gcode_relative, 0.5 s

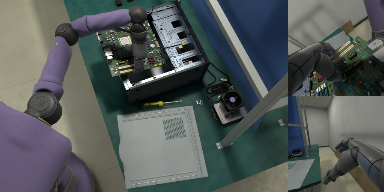R 469 -92 259, 21 76 -61, 92 6 39, 83, tips 17 -11 104, 26 92 107, 7 92 107. L 285 618 210, -15 -8 -98, -70 71 5, 69, tips 16 -2 106, 26 -86 107, 7 -86 107. Camera 563 15 1400, -13 37 -92, 91 42 3

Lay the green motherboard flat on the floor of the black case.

T2 G91 G1 X5.6 Y7.5 Z-30.1 A-11.3 B10.1 C-3.8 S53.6
